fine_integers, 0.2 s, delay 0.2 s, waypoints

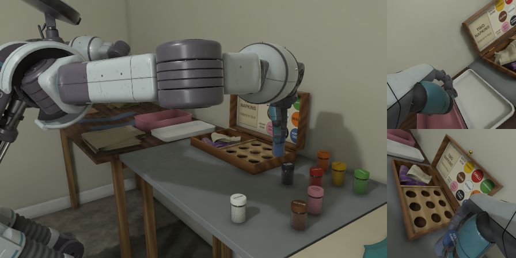R 712 -454 155, 1 1 -100, 80 60 2, 33, tips 22 32 153, 30 85 154, 5 86 154. L 646 277 206, 7 -1 -100, -98 17 -8, 0, tips 44 -96 117, 41 -136 150, 8 -50 80. Base. Camera -131 -1148 497, 56 78 -28, 81 -59 -4
71157,-45439,15505,14028,28017,201,3318,2155,3190,15266,2969,8474,15437,543,8621,15409,64587,27733,20647,-19858,23684,-891,0,4392,-9559,11661,4061,-13649,14988,771,-4994,8031,0,0,0

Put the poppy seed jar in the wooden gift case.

71479,-38235,15505,13958,28097,316,1852,2402,5388,14669,2917,7055,15039,583,7926,15209,64576,27738,20645,-19856,23686,-904,0,4382,-9552,11658,4106,-13557,14987,768,-4993,7999,-82,32,3
